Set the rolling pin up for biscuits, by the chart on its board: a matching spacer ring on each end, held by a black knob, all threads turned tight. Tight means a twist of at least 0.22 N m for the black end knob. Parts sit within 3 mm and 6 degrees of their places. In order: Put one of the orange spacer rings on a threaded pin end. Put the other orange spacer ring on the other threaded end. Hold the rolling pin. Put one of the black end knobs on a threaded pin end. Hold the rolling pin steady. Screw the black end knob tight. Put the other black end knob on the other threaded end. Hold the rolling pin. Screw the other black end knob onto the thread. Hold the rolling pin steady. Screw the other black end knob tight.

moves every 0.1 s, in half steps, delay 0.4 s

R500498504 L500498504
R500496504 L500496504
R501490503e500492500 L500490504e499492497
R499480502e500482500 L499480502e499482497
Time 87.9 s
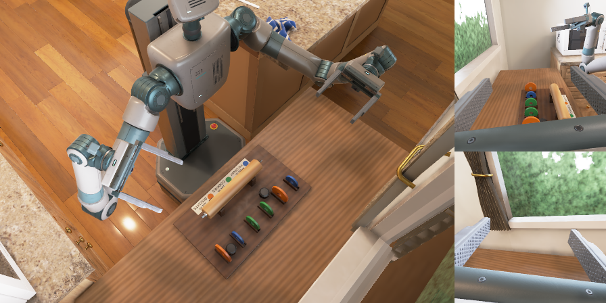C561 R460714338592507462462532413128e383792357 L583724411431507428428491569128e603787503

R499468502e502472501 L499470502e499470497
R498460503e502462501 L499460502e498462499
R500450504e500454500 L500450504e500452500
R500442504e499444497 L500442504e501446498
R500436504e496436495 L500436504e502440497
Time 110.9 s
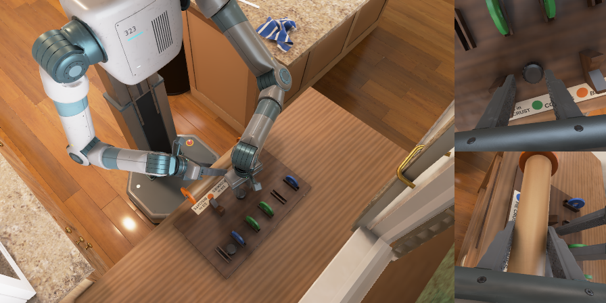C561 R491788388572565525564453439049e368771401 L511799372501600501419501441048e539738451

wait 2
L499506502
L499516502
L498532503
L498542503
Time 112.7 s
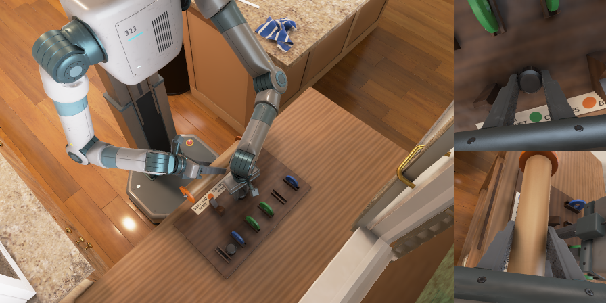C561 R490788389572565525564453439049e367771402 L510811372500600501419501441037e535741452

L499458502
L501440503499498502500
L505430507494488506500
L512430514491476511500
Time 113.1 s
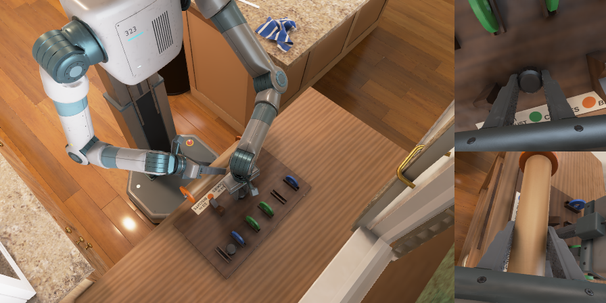C561 R490788389572565525564453439049e367771402 L510811372500600501419501441037e536741452

L522442527486456520500
L530456536483440529500
L539468544480426537500
L542474548481418544500
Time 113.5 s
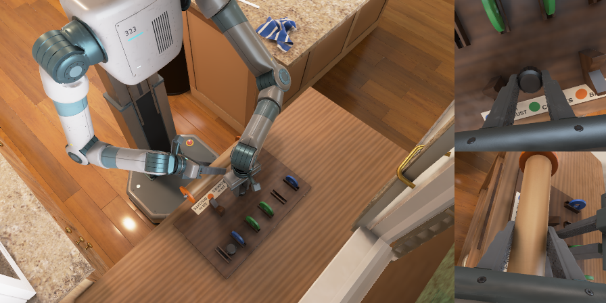C561 R490788389572565525564453439049e367771402 L510799373498600498423497437037e539739454

L543476549484416551500
L544476547487418555500
L544476547492422558500
L544474547496424562500e474528608
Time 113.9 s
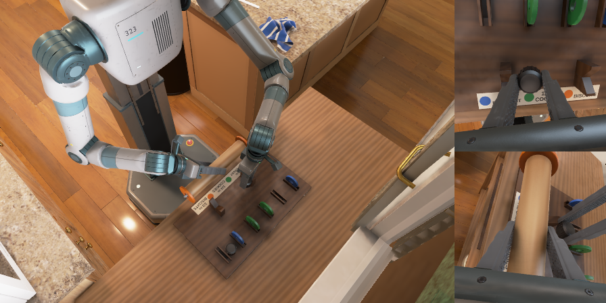C561 R490788389572565525564453439049e367771402 L515794378484598486450480416037e543742467

R502494497 L544474547500426567500
R508488491 L546474548503430569500
R519480479 L546472548506434573500
R530472469 L545472550509440575500
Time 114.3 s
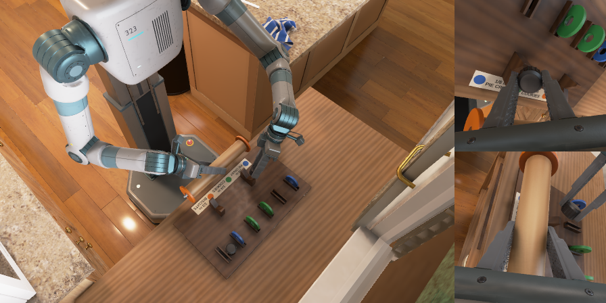C561 R490788389572565525564453439049e367771401 L523790386465587466504465406037e542748489

R539466460 L546470548512444579500
R544462456 L546470548514448583500
R542462455e566500455 L547468551517454586500
R539464460 L544468551520460588500
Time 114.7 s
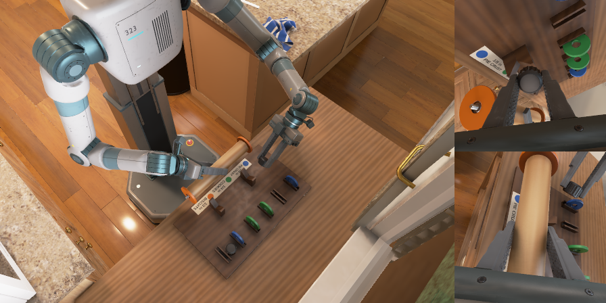C561 R493786386572565525564453439049e371771398 L532784395447567448558484420037e536752508

R530472469 L536468549522466589500
R519480479 L525472545524470590500e485508510
L501476538525476591500e475516506
R500492496 L478482529524482590500
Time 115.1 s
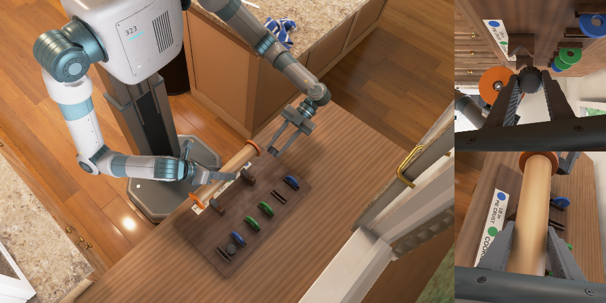C561 R500781379572565525564453439049e378772392 L540780403437546437576520439037e534753514

L458486517521488579500
L449492505515494565500
L452494491511498544500
L457496482506500525500
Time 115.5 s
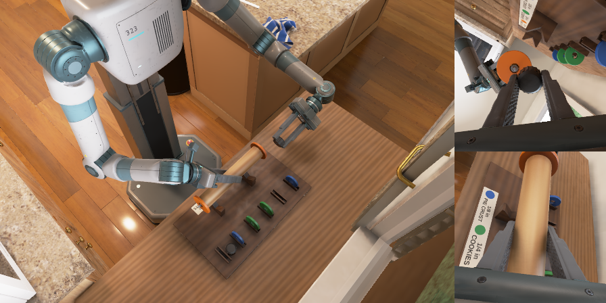C561 R504778376572565525564453439049e384771388 L544776410431519430562567458037e531754517

L470496480
L479498485
L489498491
hold
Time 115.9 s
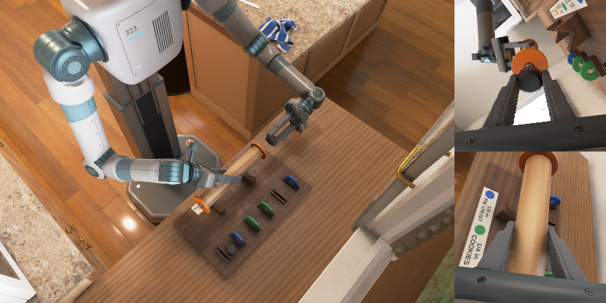C561 R504778376572565525564453439049e385771387 L536775411430500428534588467037e525757519

hold
hold
hold
R496496500
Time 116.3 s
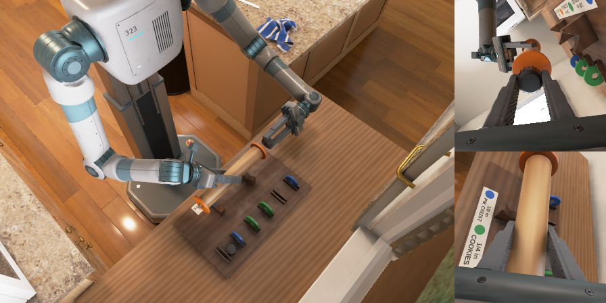C561 R504778376572565525564453439049e385771387 L533775408430499428532589468037e523759518

L496498500
R494496499
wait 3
L495498497
L491498495
L487500490
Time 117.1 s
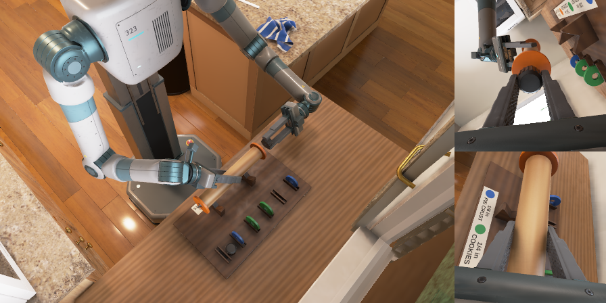C561 R504778376572565525564453439049e384771387 L533775408430499428532589468037e523759517

L483500485500498500500
L482500483e485510486
R497496501 L481498482
L483498485
L484498488
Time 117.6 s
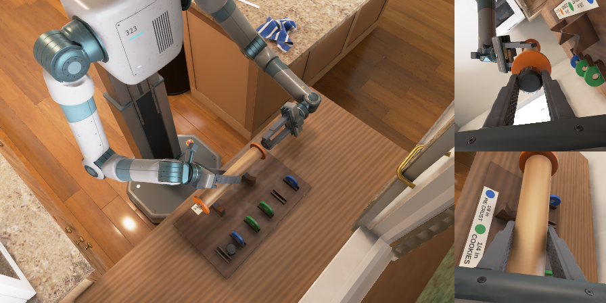C561 R504778376572565525564453439049e384771387 L532775407430499428532589468037e522759517

L485498489
L487498490
L489498491
L491498495494500494500
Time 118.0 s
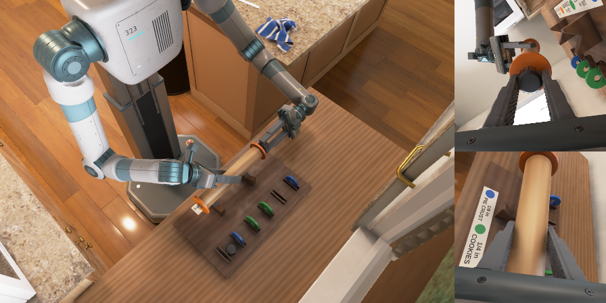C561 R504778376572565525564453439049e384771387 L529775404431499428533589468037e520761515

L493498496468500467500
L494498499436500435500
L494498499414500410500e474516473
L494498499405498400500
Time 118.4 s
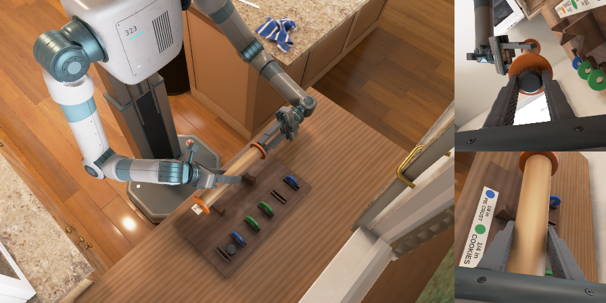C561 R504778375572565525564453439049e384771387 L528775402431499428532589468037e519761515

L494498499403498397500
L494500499403498397500e474516473
L497500498403500397500
L497500498403500397500
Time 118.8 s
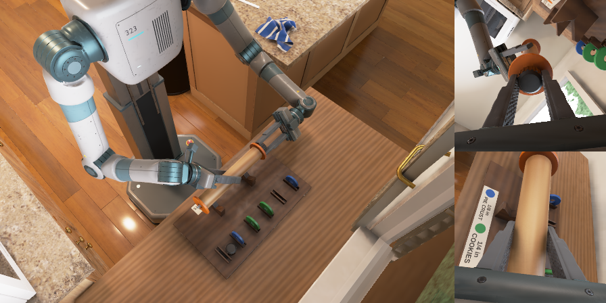C561 R504778375572565525564453439049e384771387 L527775402431499428555563446037e517762513

L497498498403498397500e477512472
L496498500400498397500
L496498500400498397500
L497498498400500397500e480510474
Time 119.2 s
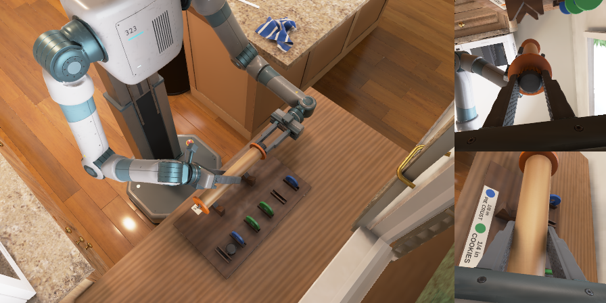C561 R503778375572565525564453439049e384771387 L527775402430499428571486431037e513765509

L497498498403500397500
L497498498402500398500
L497498498402498398500e481508477
L497498498400498397500
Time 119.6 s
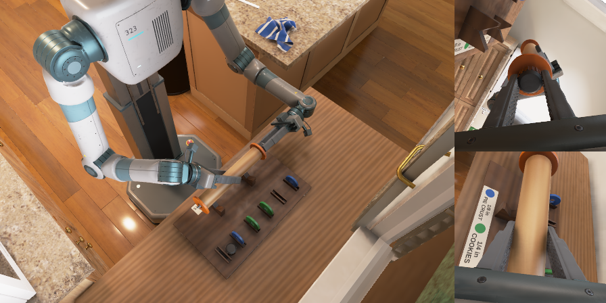C561 R504778375572565524564453439049e384771387 L527775402430500428540417461037e509767505

L497498498401498396500
L497498498401500396500e484506479
L497498498403500397500
L497498498403500397500
